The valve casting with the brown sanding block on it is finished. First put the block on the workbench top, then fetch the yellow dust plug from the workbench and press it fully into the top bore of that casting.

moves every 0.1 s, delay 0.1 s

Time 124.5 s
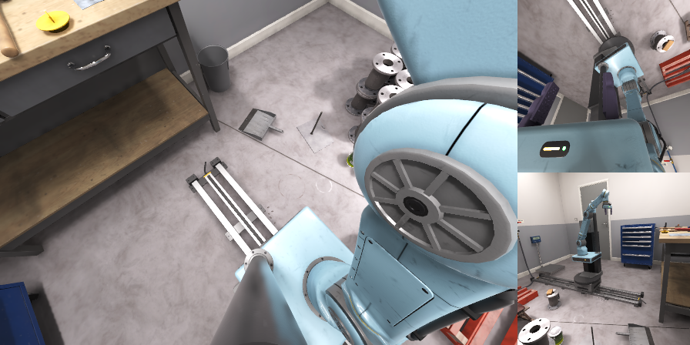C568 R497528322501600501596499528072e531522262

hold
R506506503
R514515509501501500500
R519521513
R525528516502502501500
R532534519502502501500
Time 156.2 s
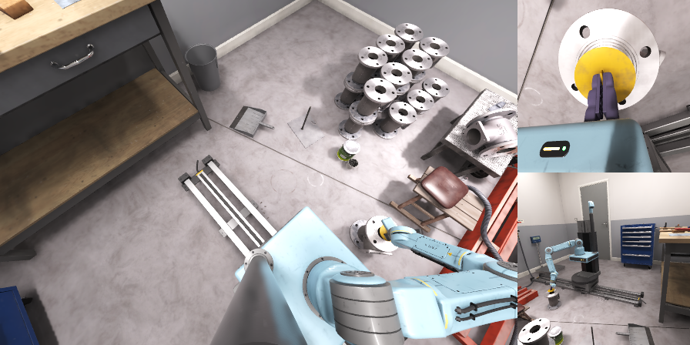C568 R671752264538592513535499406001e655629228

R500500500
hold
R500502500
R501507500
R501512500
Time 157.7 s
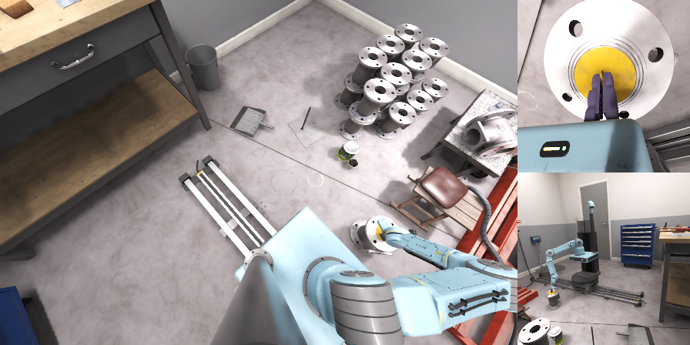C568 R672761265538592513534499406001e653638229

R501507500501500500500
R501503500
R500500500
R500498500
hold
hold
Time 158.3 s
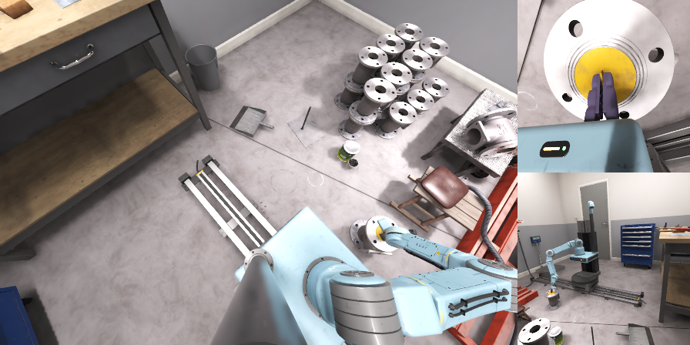C568 R671761264538592513534500406001e653637228

hold
R500499500501500500514
hold
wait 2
R499498500500500500507
R497490498
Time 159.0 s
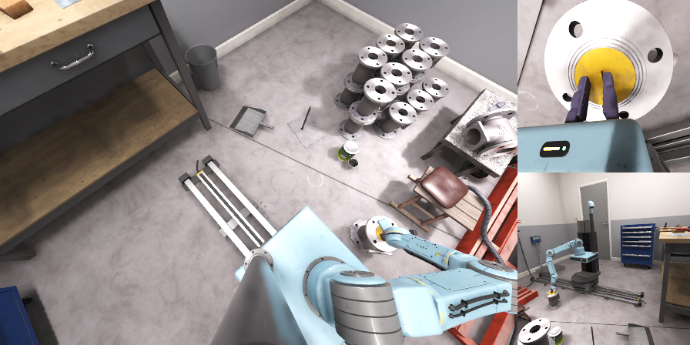C568 R671761264538592514534500406022e653637228

R494480496500500500519
R490469494
R485463493500500500530e506465492
R482460493
R482462493500500500516
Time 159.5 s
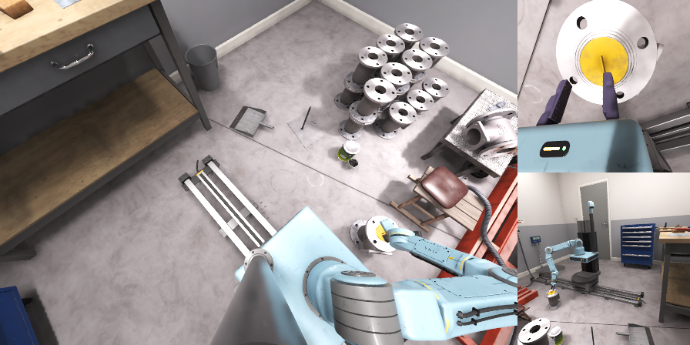C568 R666746262538591514534500406062e656622223

R486469494
R490478497
R495489499
R499497499
hold
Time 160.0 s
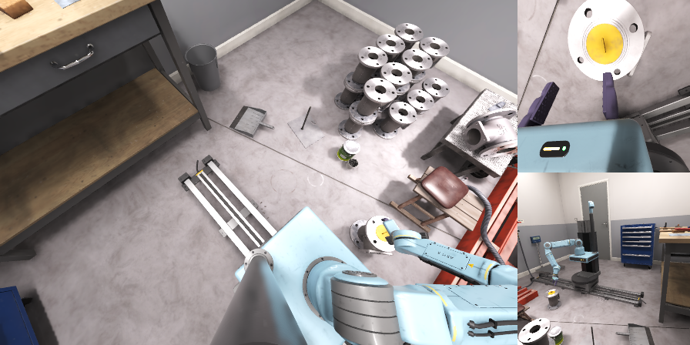C568 R660733260538591514534500406072e656613220

hold
hold
hold
R500501499
hold
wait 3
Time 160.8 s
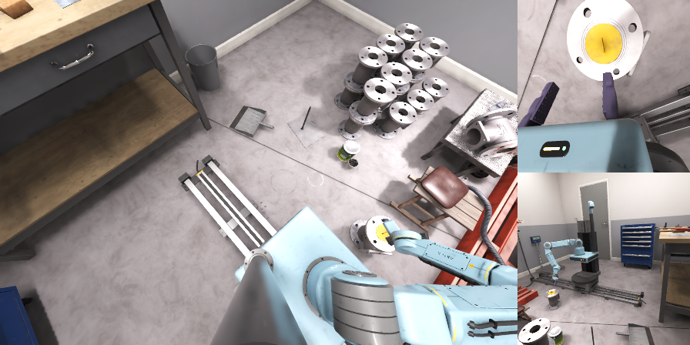C568 R660733259538591514534500406072e656613220

hold
hold
hold
hold
hold
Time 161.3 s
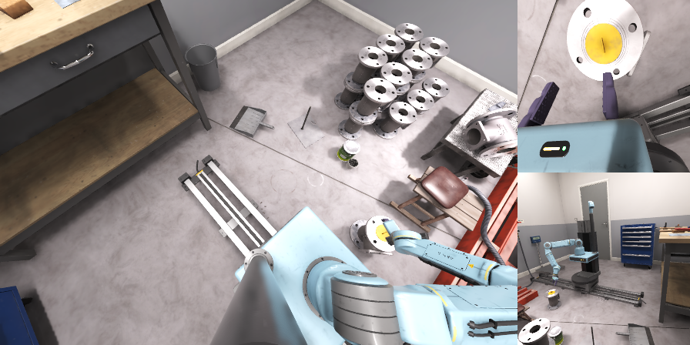C568 R660733259538591514534500406072e656613220

hold
hold
hold
hold
hold
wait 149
done
